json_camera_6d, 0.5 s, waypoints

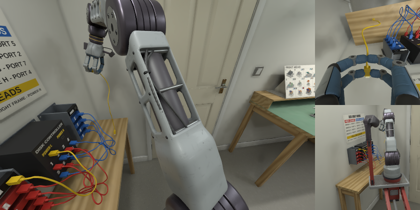R -341 -175 605, -32 82 48, 2 51 -86, 0, tips 19 -7 130, 18 6 131, -18 12 130, -18 -14 131. Base. Camera 1414, 0 -86 -51
{"arm": {"position": [-0.341, -0.175, 0.605], "rotation": [0.947, 0.265, 0.183, 0.024, 0.509, -0.860], "gripper": 0.000, "thumb": [0.019, -0.007, 0.130], "index": [0.018, 0.006, 0.131], "middle": [-0.018, 0.012, 0.130], "ring": [-0.018, -0.014, 0.131]}, "base": [0.000, 0.000, 0.000]}

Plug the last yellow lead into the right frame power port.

{"arm": {"position": [-0.350, -0.204, 0.585], "rotation": [0.882, 0.126, 0.454, 0.349, 0.473, -0.809], "gripper": 0.000, "thumb": [0.019, 0.010, 0.117], "index": [0.018, -0.021, 0.108], "middle": [-0.018, -0.014, 0.111], "ring": [-0.018, 0.014, 0.110]}, "base": [0.000, 0.000, 0.000]}
